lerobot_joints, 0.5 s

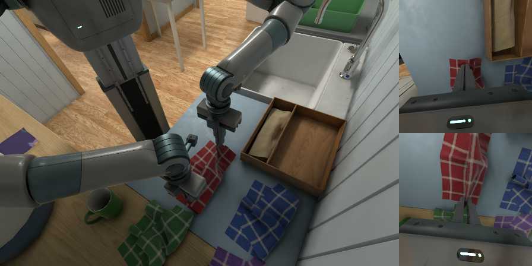R joints 72 19 -101 91 -108 73 -37, 575 -45 59, 0 1 -100, 92 39 0, 9. L joints 65 37 -95 116 63 -81 15, 479 149 73, 0 0 -100, 92 39 0, 2. Torso joints 881. Base. Camera 802 -78 669, -54 25 -81, 55 83 -11
{"right_j1.pos": 72.1, "right_j2.pos": 19.3, "right_j3.pos": -101.0, "right_j4.pos": 91.2, "right_j5.pos": -108.0, "right_j6.pos": 73.5, "right_j7.pos": -36.7, "right_grip.pos": 7, "left_j1.pos": 65.2, "left_j2.pos": 36.9, "left_j3.pos": -95.3, "left_j4.pos": 115.7, "left_j5.pos": 62.6, "left_j6.pos": -81.0, "left_j7.pos": 14.8, "left_grip.pos": 1, "t1.pos": 880.7, "forward.pos": 0.0, "left.pos": 0.0, "turn_left.pos": 0.0}

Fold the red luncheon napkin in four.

{"right_j1.pos": 69.6, "right_j2.pos": 19.8, "right_j3.pos": -102.4, "right_j4.pos": 91.2, "right_j5.pos": -110.7, "right_j6.pos": 71.7, "right_j7.pos": -35.8, "right_grip.pos": 5, "left_j1.pos": 61.3, "left_j2.pos": 35.6, "left_j3.pos": -97.1, "left_j4.pos": 114.5, "left_j5.pos": 58.0, "left_j6.pos": -79.3, "left_j7.pos": 16.2, "left_grip.pos": 4, "t1.pos": 880.7, "forward.pos": 0.0, "left.pos": 0.0, "turn_left.pos": 0.0}
